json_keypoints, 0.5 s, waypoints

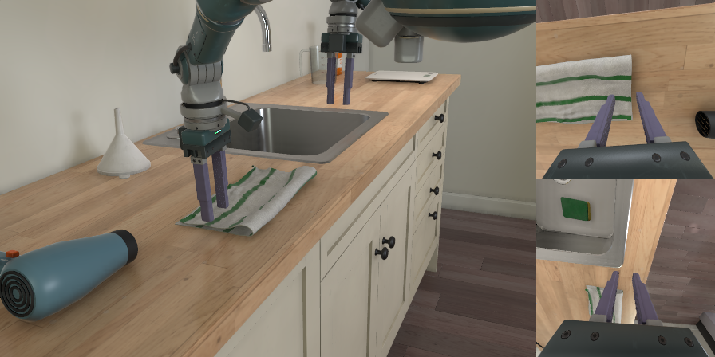R 299 -67 1043, -5 16 -99, -95 -31 0, 24. L 228 371 949, 2 -7 -100, -30 95 -7, 39. Camera -398 922 1280, 64 -69 -33, -74 -67 -3
{"right": {"points": [304.8, -86.3, 1160.9, 319.8, -60.5, 1042.6, 277.5, -74.1, 1042.6]}, "left": {"points": [224.9, 379.6, 1068.9, 218.7, 399.0, 947.1, 236.3, 343.1, 951.5]}}

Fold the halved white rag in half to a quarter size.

{"left": {"points": [225.8, 381.1, 1042.9, 220.3, 400.7, 921.0, 235.9, 344.2, 925.4]}}
